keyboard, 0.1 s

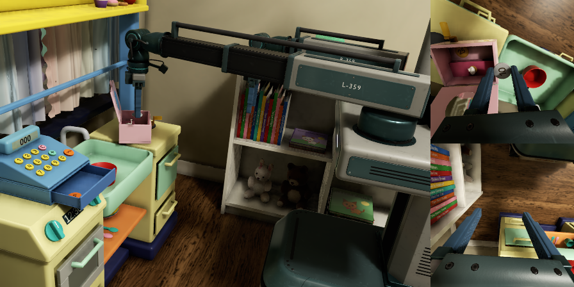R 182 463 1434, 0 100 0, -27 0 -96, 80. L -216 464 1263, 0 100 -1, 23 -1 -97, 32. Camera 590, 4 40 92, 100 -10 0

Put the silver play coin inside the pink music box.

L> d2 w17 e1 x9
